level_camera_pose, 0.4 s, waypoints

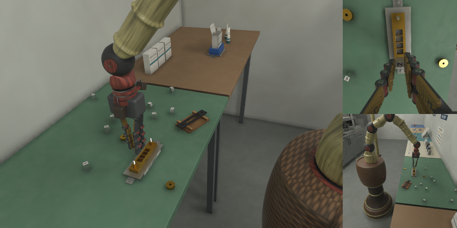R -146 515 597, 0 100 0, 91 0 -41, 18. Base. Camera 618, -4 57 82, 100 7 0
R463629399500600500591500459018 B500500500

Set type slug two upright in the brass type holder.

R464633400500600500591500459014
